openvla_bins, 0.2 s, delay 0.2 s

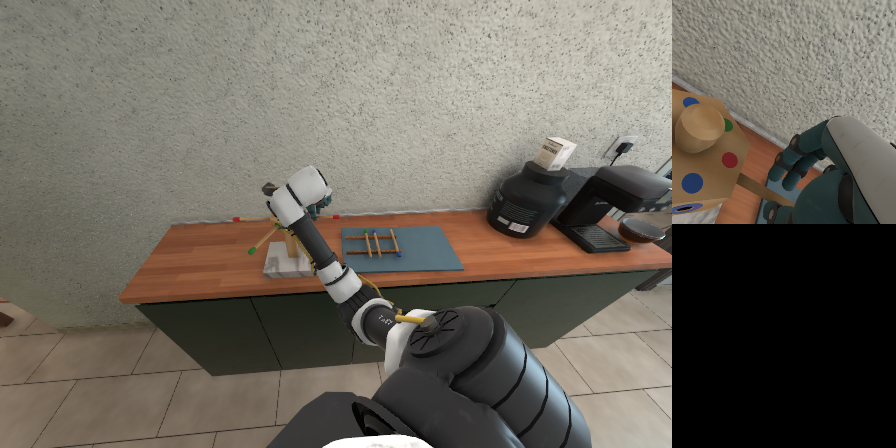R -67 -33 711, 2 67 75, 3 -75 67, 16, tips 15 31 125, 24 62 125, 6 62 125, -10 41 66, -22 39 59. Base. Head -44 40. Camera 659, 0 -76 -65

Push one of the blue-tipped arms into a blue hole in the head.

141 113 136 117 116 97 41 128 128 128 128 128 128 128 128 128 128 128 128 128 128 128 128 128 128 128 128
